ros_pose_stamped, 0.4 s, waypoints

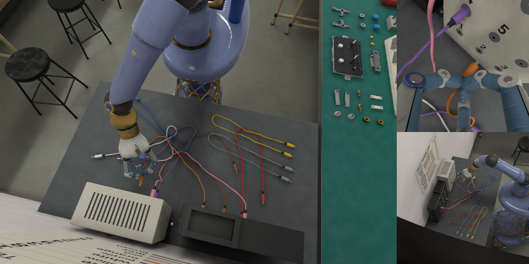R 607 -28 90, 55 29 -78, 31 -94 -13, 0, tips 0 -8 133, 5 3 131, -8 6 133. Base. Camera 727 165 809, -39 -7 -92, -22 98 2
pose: {position: {x: 0.6067, y: -0.0284, z: 0.0898}, orientation: {x: -0.935, y: -0.128, z: -0.312, w: 0.110}}
gripper: {position: 0.0003}
thumb: {thumb_x: 0.0000, thumb_y: -0.0084, thumb_z: 0.1330}
index: {index_x: 0.0051, index_y: 0.0034, index_z: 0.1307}
middle: {middle_x: -0.0076, middle_y: 0.0063, middle_z: 0.1334}
base: {forward: 0.0000, left: 0.0000, turn_left: 0.000}

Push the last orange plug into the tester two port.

pose: {position: {x: 0.6272, y: -0.0174, z: 0.0504}, orientation: {x: -0.934, y: -0.130, z: -0.314, w: 0.108}}
gripper: {position: 0.0036}
thumb: {thumb_x: 0.0000, thumb_y: 0.0066, thumb_z: 0.1211}
index: {index_x: -0.0099, index_y: -0.0056, index_z: 0.1167}
middle: {middle_x: 0.0104, middle_y: -0.0057, middle_z: 0.1154}
base: {forward: 0.0001, left: 0.0000, turn_left: 0.000}
